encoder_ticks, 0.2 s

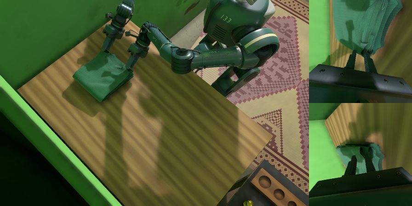R joints 78 53 -96 99 -125 38 127, 587 -199 90, 62 30 -73, -65 -32 -69, 24. L joints 91 -10 -114 80 57 -88 33, 510 -55 88, 62 30 -73, -65 -32 -69, 25. Torso joints 363. Base. Camera 699 677 1304, -17 -37 -91, -93 36 3
2940,2649,958,3179,627,2479,3492,24,3085,1937,754,2956,2696,1044,2424,25,363,0,0,2048

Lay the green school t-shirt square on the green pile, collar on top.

2969,2656,955,3192,687,2526,3458,24,3096,1950,786,2969,2727,1039,2405,25,363,0,0,2048
